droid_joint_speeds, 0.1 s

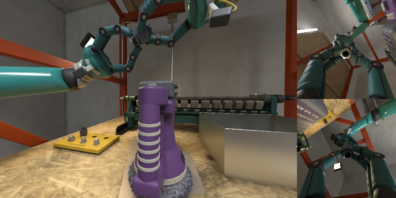R joints 76 62 -31 123 94 -45 -58, 425 6 1252, 31 90 -29, -83 41 38, 20, tips 0 -18 144, 12 21 146, -12 16 146. L joints 69 53 -46 86 1 68 56, 439 44 1236, -36 -88 31, 49 -46 -74, 19, tips 0 18 145, 12 -19 147, -12 -16 146. Torso joints 479. Base. Camera 198 1 1105, 100 1 -1, 1 -100 0

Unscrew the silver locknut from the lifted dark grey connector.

[0.01, -0.01, 0.07, 0.03, -0.06, -0.13, -2.11, 0.96, 0.000, 0.000, 0.000, 0.000, 0.000, 0.000, 0.000, 0.000, 0.000, 0.25, 0.16, -0.54, 0.03, 0.52, -0.01, 1.78, 0.97, 0.000, 0.000, 0.000, 0.000, 0.000, 0.000, 0.000, 0.000, 0.000, 0.000, 0.000, 0.000, 0.00]
